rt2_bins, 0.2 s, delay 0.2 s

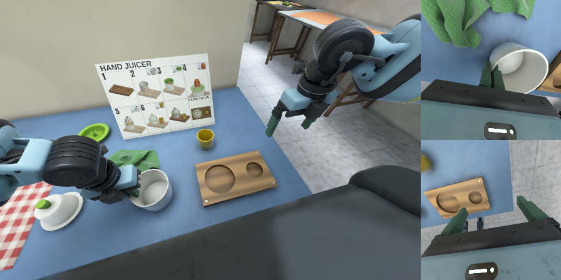R 401 -312 195, 0 0 -100, -1 -100 0, 110. L 376 169 67, 1 -7 -100, 2 -100 7, 3. Base. Head -15 52. Camera 189 -19 497, 60 -16 -79, -26 -97 0

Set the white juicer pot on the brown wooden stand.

0 128 128 128 128 128 128 0 128 128 166 128 128 128 255 128 128 128 128 128
